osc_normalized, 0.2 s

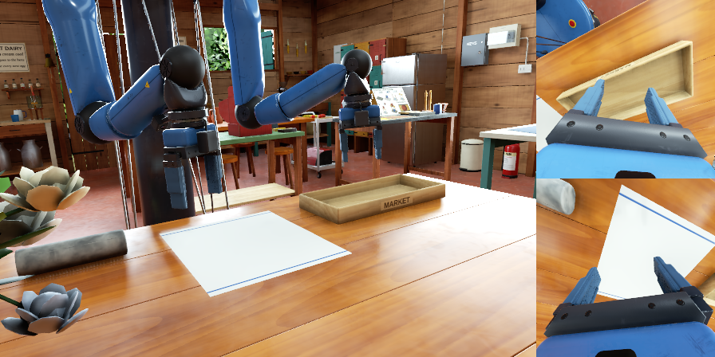R 424 -69 103, 3 2 -100, -55 84 0, 94. L 347 393 108, 5 4 -100, 55 83 6, 72. Base. Camera 1090 -279 284, -86 46 -22, 48 88 -5

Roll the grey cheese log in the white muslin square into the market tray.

[-0.068, -0.243, -0.033, -0.030, 0.006, 0.299, -1.00, -0.007, -0.275, -0.022, -0.006, 0.021, -0.284, -0.42, 0.000, 0.000, 0.000]
